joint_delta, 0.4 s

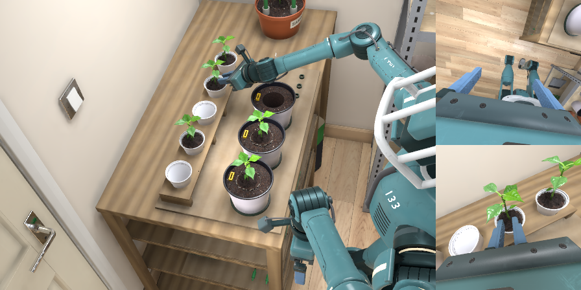R joints 96 59 -115 78 -141 33 73, 671 -471 977, 80 -24 -54, -28 -96 0, 18. L joints 163 43 -133 132 -43 75 -118, 280 178 1125, 0 0 -100, -1 -100 0, 110. Torso joints 402. Base. Camera 227 649 2111, 26 -57 -78, -95 -29 -11

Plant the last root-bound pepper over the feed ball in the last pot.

R464445504396531447482500 B500500500
